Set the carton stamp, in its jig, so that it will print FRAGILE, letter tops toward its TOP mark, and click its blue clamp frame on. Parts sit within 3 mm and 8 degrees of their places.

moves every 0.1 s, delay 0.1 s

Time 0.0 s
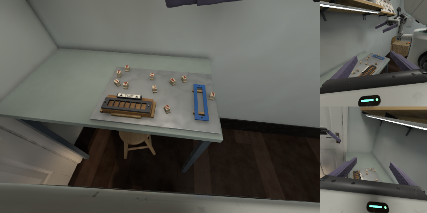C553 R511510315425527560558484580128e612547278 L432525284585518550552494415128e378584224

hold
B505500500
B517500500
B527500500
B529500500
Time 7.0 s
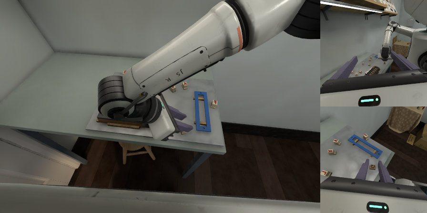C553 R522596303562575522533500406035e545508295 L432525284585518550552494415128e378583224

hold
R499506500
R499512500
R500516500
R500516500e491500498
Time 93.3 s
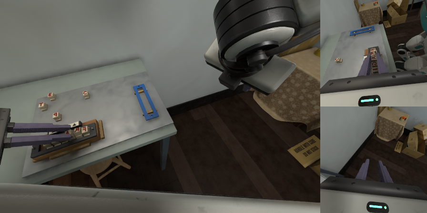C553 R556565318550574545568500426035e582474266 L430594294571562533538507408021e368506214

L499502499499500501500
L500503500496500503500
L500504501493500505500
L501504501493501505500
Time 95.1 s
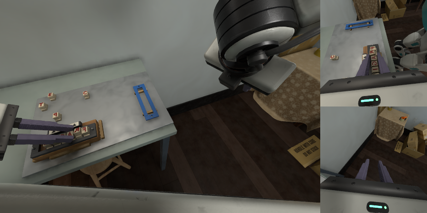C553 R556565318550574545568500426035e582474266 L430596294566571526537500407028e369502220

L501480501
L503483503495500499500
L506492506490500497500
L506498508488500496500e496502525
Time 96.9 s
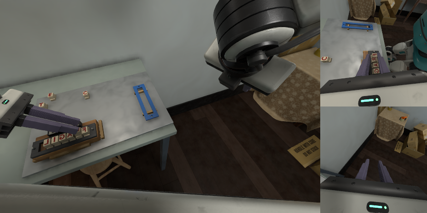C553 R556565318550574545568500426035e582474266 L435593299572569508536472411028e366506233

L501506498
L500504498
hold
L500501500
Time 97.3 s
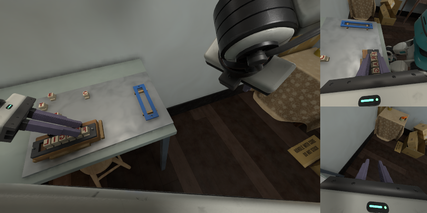C553 R556565318550574545568500426035e582474266 L435596298573568508536473411028e366507233

hold
hold
hold
L500500500500500500472
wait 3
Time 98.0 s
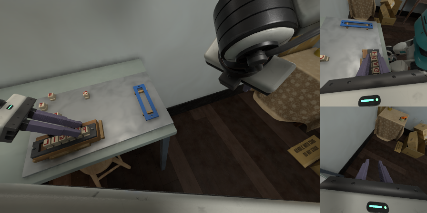C553 R556565318550574545568500426035e582474266 L435596298573568508536473411022e366507233

hold
hold
L500499500501500500500
L500498500504500500500
L500497500508500500500
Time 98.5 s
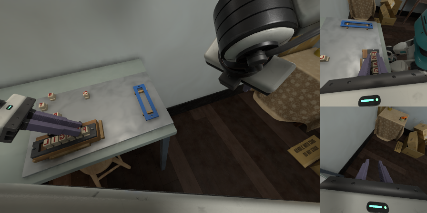C553 R556565318550574545568500426035e582474266 L435596298573568509536474410021e366507233

L500496499511500501500
L500495498513500501500
L500495498514500500500
L500496498513499500500
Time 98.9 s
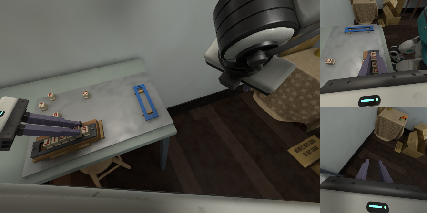C553 R556565318550574545568500426035e582474266 L435594297572566521536490407021e367505227

L500497498511500500500
L500497498509500500500
L500498499506500500500
hold
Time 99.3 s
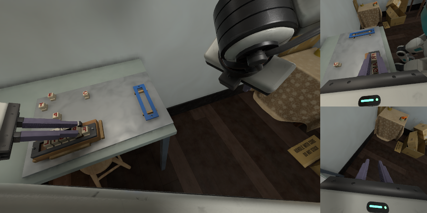C553 R556565318550574545568500426035e582474266 L435592296572562532537505407021e368505218

hold
hold
L500500500501500500500
hold
hold
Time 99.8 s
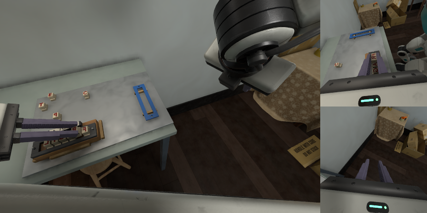C553 R556565318550574545568500426035e582474266 L435592296572561533537507407021e368506217

hold
L500500500500499500500
L500503500
L501506500
L501506499
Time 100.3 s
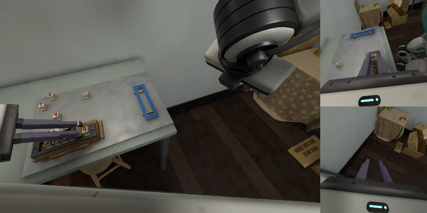C553 R556565318550574545568500426035e582474266 L435593296572561534538507408021e368506217

L500504498
L499502498499500501500
L499501498498500502500
L500502500496501503500
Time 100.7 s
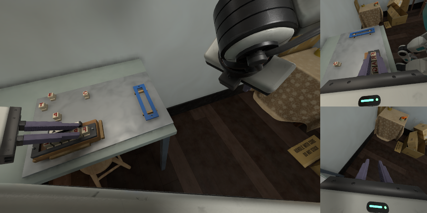C553 R556565318550574545568500426035e582474266 L435595296571561534538507408021e367506218

L500504501494500504500
L501505501493500505500
L501504502494500505500
hold
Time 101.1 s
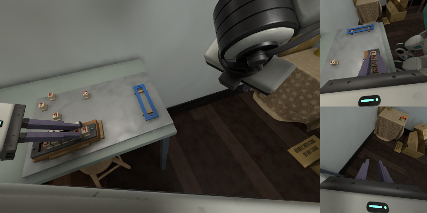C553 R556565318550574545568500426035e582474266 L435596296567568528537502407021e368503223

hold
hold
L500500500500500500510
L500500500500500500507
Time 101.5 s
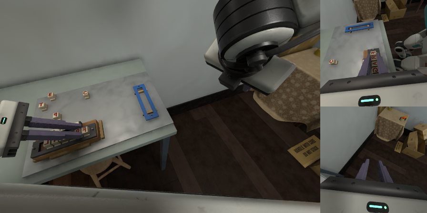C553 R556565318550574545568500426035e582474266 L435597297566570526537500407021e368502225

hold
hold
hold
hold
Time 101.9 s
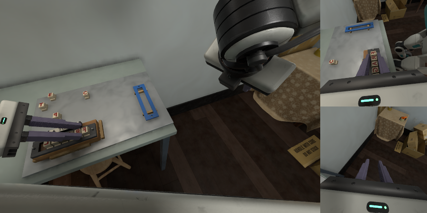C553 R556565318550574545568500426035e582474266 L435597297566570526537500407028e368502225

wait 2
L500490501500497500500
L500480502499493501500
L497479507499488501500
L494483513500484501500
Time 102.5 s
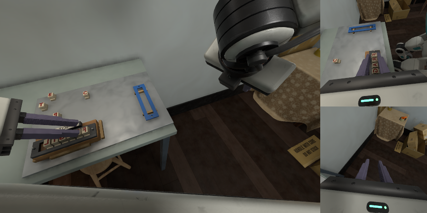C553 R556565318550574545568500426035e582474266 L435591297563571530544500410028e371498222

L491488519500482501500
L489492525499481501500
L487495530499481501500
L485497533499481501503
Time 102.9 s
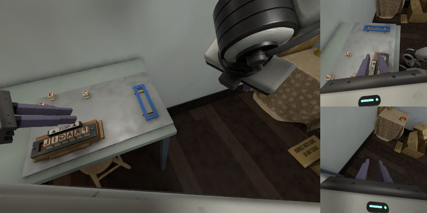C553 R556565318550574545568500426035e581474266 L431586307551573546567500426028e376490221

L483498531499481501500
L483499527499482501500
L482499524500482501500
L482499522500481500500
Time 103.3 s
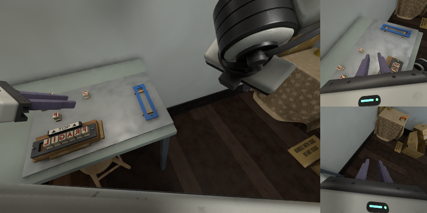C553 R556565318550574545568500426035e581474266 L424586320535575556585500447031e380483231

L482500520499481500500
L482500519499481501500
L481500518499481501500
L481500517499481500500
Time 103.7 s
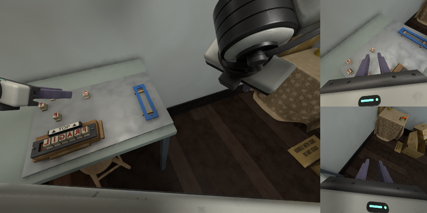C553 R556565318550574545568500426035e581474266 L416586329517576563597500474031e387477240

L481500515499481500500e518491520
L481499514500482501500e512496517
L481499513500482501500e506500514
L481500513499481500503e503503513
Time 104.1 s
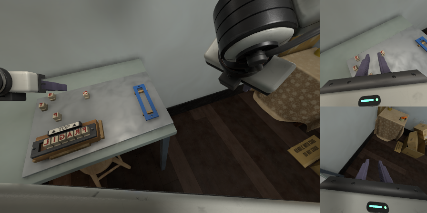C553 R556565318550574545568500426035e581474266 L407586335498577564600500502031e395473249

L482501511499481499500e502504513
L482500509499481500500e501504513
L483500508499481500500e500505513
L484500508499481499500e497507513
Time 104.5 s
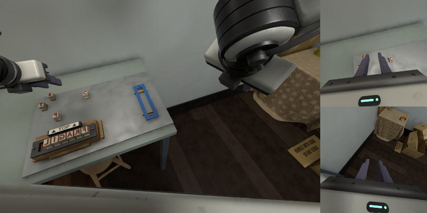C553 R556565318550574545568500426035e582474266 L399586340480578560595500531034e396474255

L484500508499481499500e493511512
L484500506499481500500e489514511
L484501505499481500500e488516511
L485500505500481500500e488517512
